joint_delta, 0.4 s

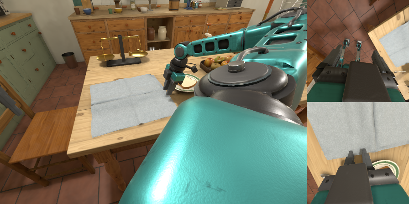R joints 69 111 -90 104 99 -56 -63, 283 -563 57, 23 5 -97, 77 -61 15, 27. L joints 104 5 -86 76 102 -98 73, 451 -42 242, 0 0 -100, 0 -100 0, 94. Torso joints 134. Camera 82 -73 446, 37 -65 -67, -87 -50 0

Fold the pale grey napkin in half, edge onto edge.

R507432523391522520616500
